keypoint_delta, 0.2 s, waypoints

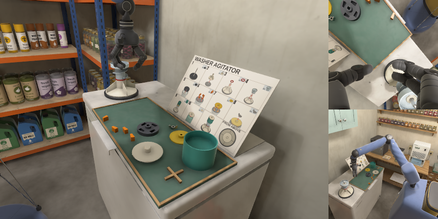R -161 255 911, 0 100 2, -97 -1 25, 45, tips 0 -36 162, 15 30 161, -15 32 161. Base. Camera 453, 2 46 89, 100 -4 0

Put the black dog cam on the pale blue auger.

R542539415495500504502500494t500497502i500498499m500497499 B500501500
